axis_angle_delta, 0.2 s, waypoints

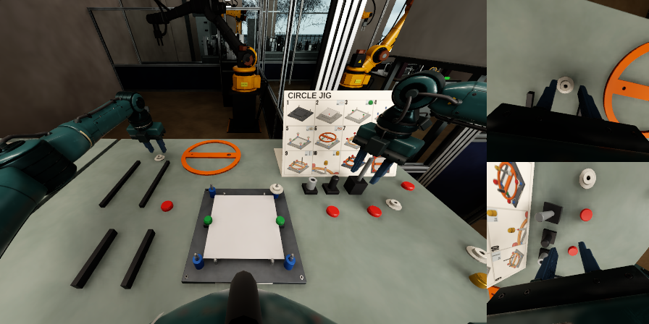R 438 -323 975, 0 1 -100, -87 -49 -1, 41. L 672 353 896, 21 0 -98, -1 -100 0, 41. Base. Head 0 38. Camera 116 0 1264, 79 0 -61, 0 -100 0

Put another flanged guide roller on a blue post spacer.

right position: -0.4 -5.3 -0.1; rotation: -0.94 0.25 -0.22 0.3
base: 0.0 0.0 0.0
